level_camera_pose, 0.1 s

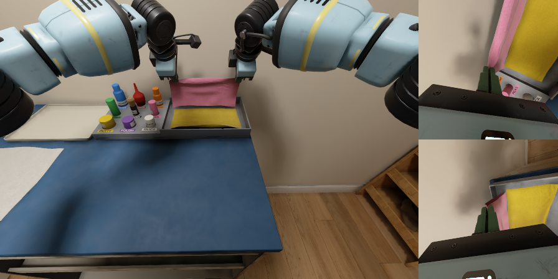R 100 238 535, 0 83 55, 0 55 -83, 2. L -118 238 536, 0 84 55, 1 55 -84, 2. Base. Head 0 45. Camera 386, 0 71 71, 100 0 0
R525560384500583555500555417002 L471559384500584555501555416002 B500500500 E500500

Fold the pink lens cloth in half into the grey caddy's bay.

R525563381500583555500555417000 L470562381500584555501555416000
